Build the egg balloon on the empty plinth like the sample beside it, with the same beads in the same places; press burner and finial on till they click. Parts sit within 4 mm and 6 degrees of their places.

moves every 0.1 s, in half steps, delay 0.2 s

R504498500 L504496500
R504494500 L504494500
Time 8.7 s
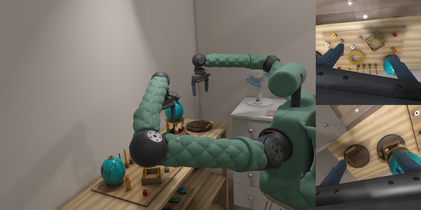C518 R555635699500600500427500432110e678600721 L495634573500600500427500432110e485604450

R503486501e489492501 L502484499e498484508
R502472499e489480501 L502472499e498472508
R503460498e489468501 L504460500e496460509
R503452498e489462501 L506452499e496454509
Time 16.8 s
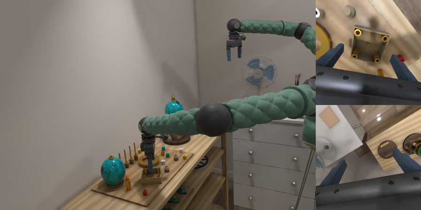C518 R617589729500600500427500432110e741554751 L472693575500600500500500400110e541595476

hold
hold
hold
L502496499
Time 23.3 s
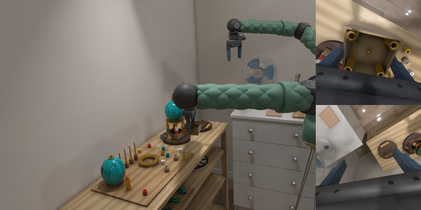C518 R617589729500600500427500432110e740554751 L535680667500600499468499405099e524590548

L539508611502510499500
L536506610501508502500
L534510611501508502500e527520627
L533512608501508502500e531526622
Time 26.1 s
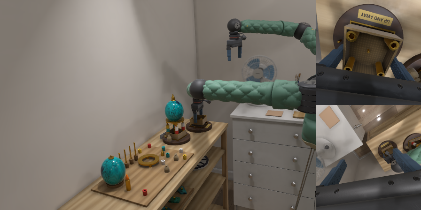C518 R618589730500600500427500432110e741554751 L553699745499600500452499412099e548607622

L503512496
L501506497
hold
hold
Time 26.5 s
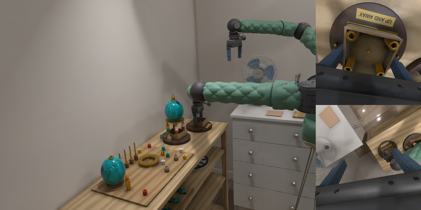C518 R618589730500600500427500432110e741554751 L553703745500600500452500412100e548609623

hold
L501498497500500500510
hold
hold
hold
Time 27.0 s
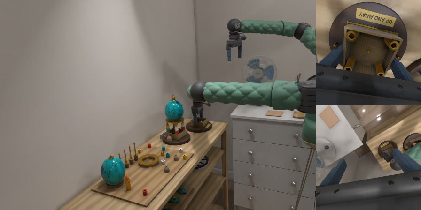C518 R618589729500600500427500432110e741554751 L553703745499600500452500412109e548609623

L499482498
L500460496e509488511
L499440487
L500434468
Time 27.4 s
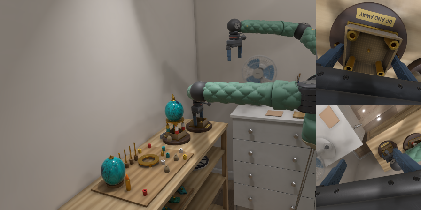C518 R617589730500600500427500432110e741554751 L553699745499600500452499412109e548607623

L496440440
L493452410500502500500
L485462391501502502500e453474416
L483470383501502502500e455476411
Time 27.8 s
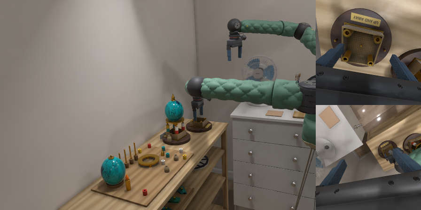C518 R618589729500600500427500432110e740554751 L552689734499600500452499413109e541599611

L479476384501502502500e458484409
L476480383501504502500e462488402
L472482383e466492402
L467482383501502502500e470496400
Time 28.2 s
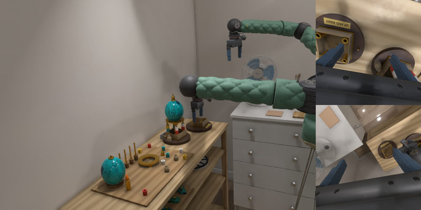C518 R618589729500600500427500432110e741554751 L548683708497600502449500414109e531592589

L464484385501502502500e474498400
L462486386501502502500e479502400
L459488385501502502500e483502395
L458486388501502502500e488502401
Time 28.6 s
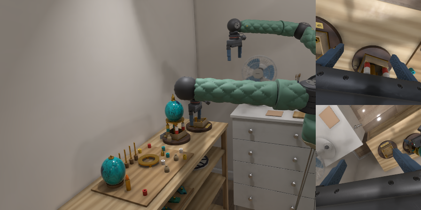C518 R617589729500600500427500432110e741554751 L540681685496600503448500414109e525590565

L454486388501504502500e493504401
L454488393e496508399
L451488395501502502500e501510403
L447488392501502502500e506508403
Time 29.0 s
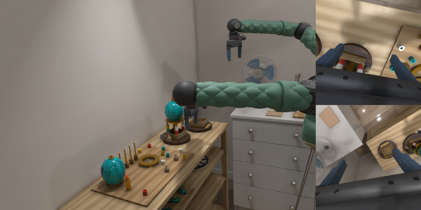C518 R617589729500600500427500432110e741554751 L530679663495600504446501416109e524589541

L446490395499502503500
L446488399499502503500
L443490397501502502500
L442490400502502503500e520514409
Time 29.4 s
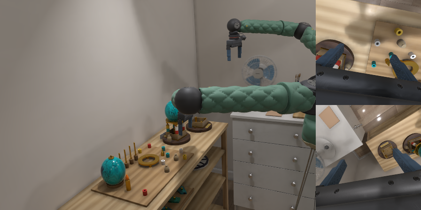C518 R617589729500600500427500432110e740554751 L518677641493600505445501416109e526591517

L438490402502502503500e522512417
L438490404501504502500e523514423
L435492404499504503500e524516432
L430492404e524518436
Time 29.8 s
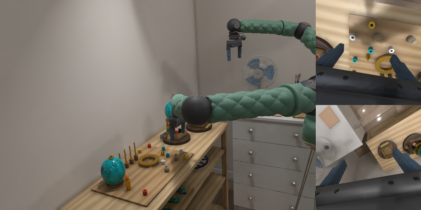C518 R617588729500600500427500432110e741554751 L507676623492599507443501418109e531594497

L431492408502502503500e526518440
L428494407502502503500e526514444
L428494407e525516450
L425492411499502503500e520512462
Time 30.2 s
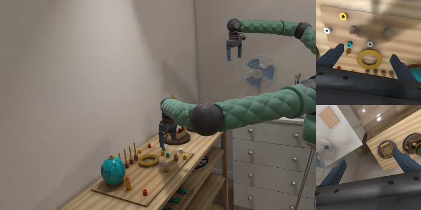C518 R617589729500600500427500432110e740555751 L492675604490599508442501419109e538598481

L424496412500502504500e518512467
L422498413502502503500e516508475
L421498416502502503500e512508480
L419498417502504503500
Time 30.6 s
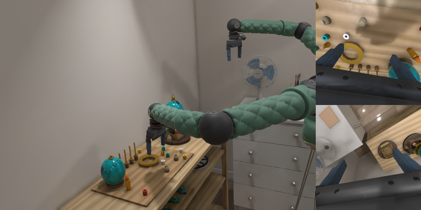C518 R617589729500600500427500432110e741554751 L476675585489599509441501420109e544601471

L419502419
L417504420500502504500
L414510424
L415516426
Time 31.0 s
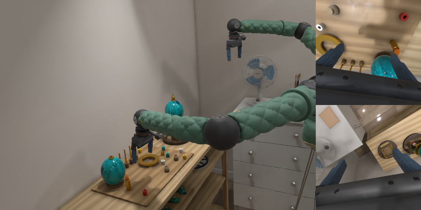C518 R617589729500600500427500432110e741554751 L456676567487599511439500421109e547603466

L428524441
L452530458
L474526478
hold
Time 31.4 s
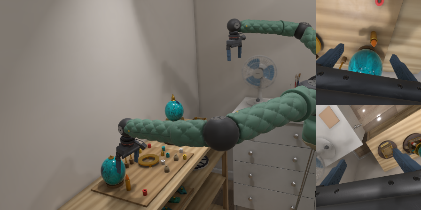C518 R617589729500600500427500432110e741554751 L442683556487599511439500421109e545604468

hold
hold
hold
hold
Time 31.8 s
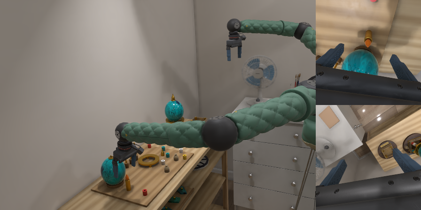C518 R617589729500600500427500432110e741554751 L442684555486599510439500421109e545604468

L504496503
hold
L505494502
hold
hold
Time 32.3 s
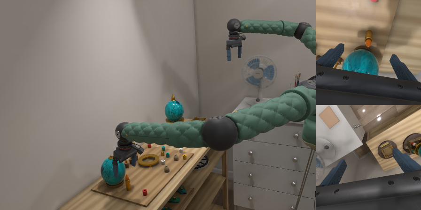C518 R617589729500600500427500432110e741554751 L442684556486599510439500421109e545604469

L504508500500502500460
L507524501502502499460
Re484502500 L506544499502502499460e485496522
L503556498500500500460
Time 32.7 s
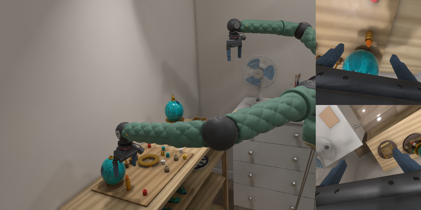C518 R617589729500600500427500432110e741554751 L442685556487599510438500421109e545604469

L502560499501500502460
L504562500501500502470
L504544500
L504526500
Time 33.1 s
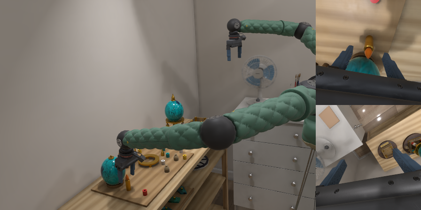C518 R617589729500600500427500432110e741554751 L443699555487598511438501422048e543605471

L504508500
hold
hold
hold
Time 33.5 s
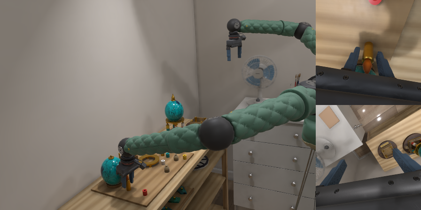C518 R617589729500600500427500432110e741554751 L443703555486598511438500422040e543606472

L502496499500500500460
hold
hold
hold
hold
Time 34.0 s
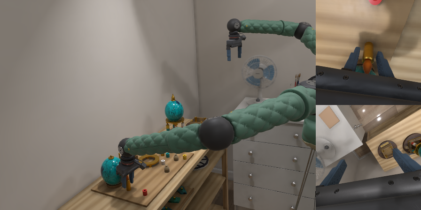C518 R617589729500600500427500432110e741554751 L443703555486598511438501422023e543606472

hold
L506488503
L515476510
L530464525
L550456545
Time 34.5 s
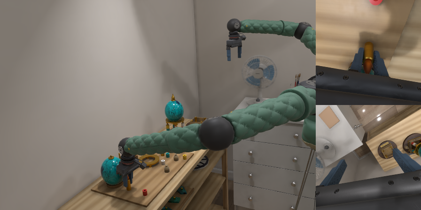C518 R617589729500600500427500432110e741554751 L444701556486598512438501422023e543605471

L567454563
L578454574
Re482504501 L578456578e487486521
L580458582499500498500
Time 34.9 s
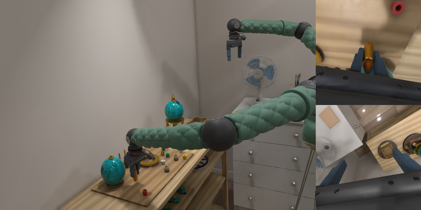C518 R617589729500600500427500432110e741554751 L457692570486598511438500422023e545605469

L579460584
L577466581
L576468583
L574468584e473482550
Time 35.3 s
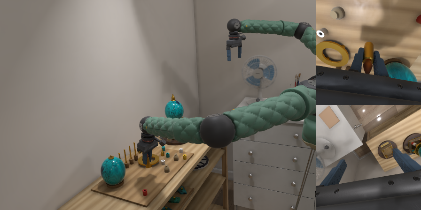C518 R617589729500600500427500432110e741554751 L471686585486599511438500422023e543603472

L574468587e469478556
L573468590e467478564
L573474590e465482570
L573474590e466482574
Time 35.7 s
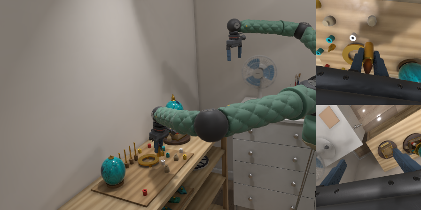C518 R617589729500600500427500432110e741554751 L486680603487599511438500422023e538599481

L571476591e466480579
L570478594e465478590
L569480595e467478596
L568478597e469478600
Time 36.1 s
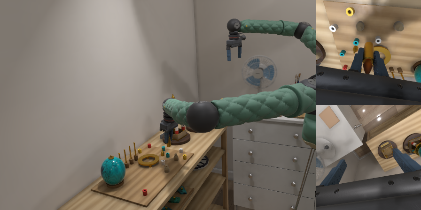C518 R617589729500600500427500432110e741554751 L501676624487599511438500422023e532595494

L567480596e471482601
L566484598e473480609
L564486599e476482614
L562486598e481484614
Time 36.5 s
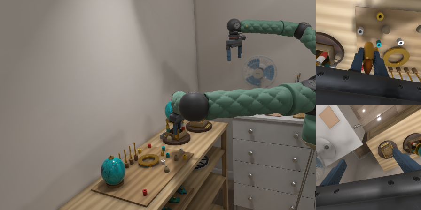C518 R617589729500600500427500432110e741554751 L513674641487599511438500422023e527590512

L561490601e485488621
L559492602e489490625
L558492605500498500500e493492627
L556494604e498494625
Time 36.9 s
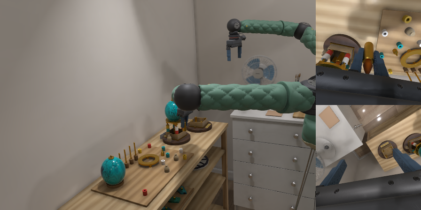C518 R617589729500600500427500432110e740554751 L526672665487599510438500421023e524587533

L552498602e504498626
L550500603e508506626
L549500608e513508626
L546504607e518514627
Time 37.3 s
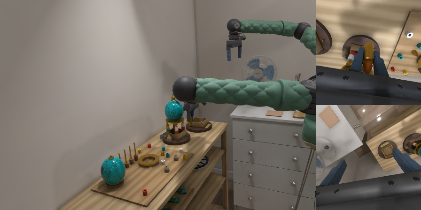C518 R617589729500600500427500432110e740554751 L535672684487599510439500421023e525585556

L544508604e523516624
L541512607e529520626
L537514608e533526626
L533518605e538530621
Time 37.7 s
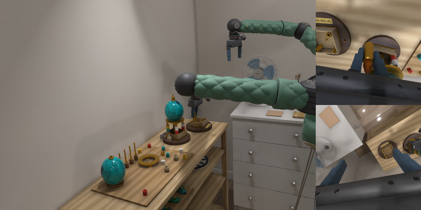C518 R617589729500600500427500432110e740554751 L545675709487599510439500421023e529586580

L533524605e543534618
L528532604e548542620
L524542601
L517550596
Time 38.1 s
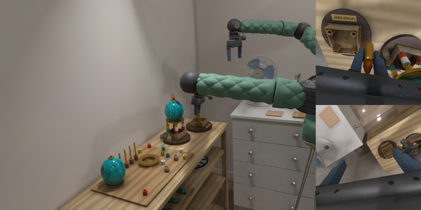C518 R618589730500600500427500432110e741554751 L550680728487599510439500421023e537591602

L511556574
L505552545
L498536517e522538536
L499518503
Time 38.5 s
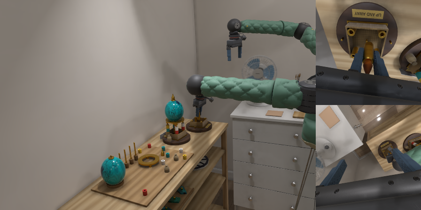C518 R618589730500600500427500432110e740554751 L553691745487599510439500421023e545600617

hold
hold
hold
hold
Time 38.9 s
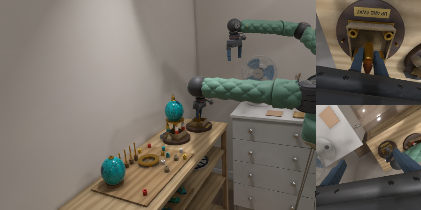C518 R618589729500600500427500432110e741553751 L553694745487599510439500421023e545601619

hold
L496498493
hold
hold
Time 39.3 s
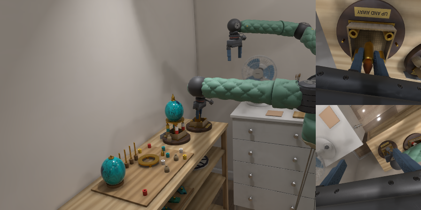C518 R618589730500600500427500432110e741553751 L553694745487599510439500421023e545601618

hold
hold
L503502496
L503510498
L503516496
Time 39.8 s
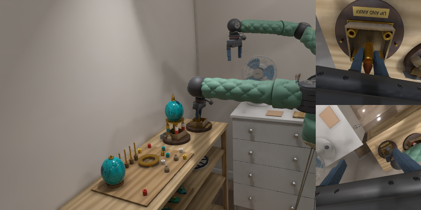C518 R618589730500600500427500432110e741553751 L553695745487599510439500421023e545601618

L501518497
L500516496
L501514497
L501510497
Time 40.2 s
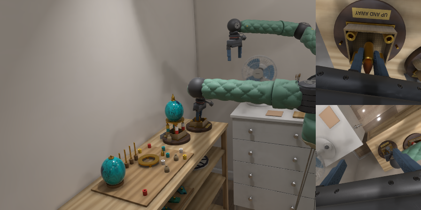C518 R618589730500600500427500432110e741553751 L553698745487599510439500421023e545604619

L501510497
L501518497
L501522497
hold
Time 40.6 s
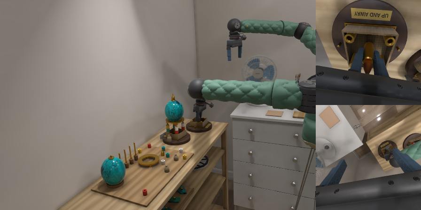C518 R618588729500600500427500432110e741553751 L553699745486598511439500421023e546605619

hold
L501510497e511512515
L501502497
L501498497
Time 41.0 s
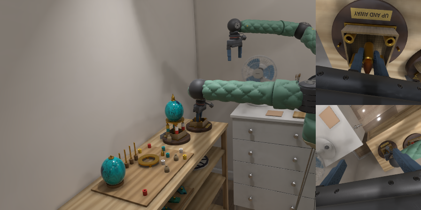C518 R618589729500600500427500432110e740554751 L553700745486598511439500421023e546605619

hold
hold
L502494495500500500500
hold
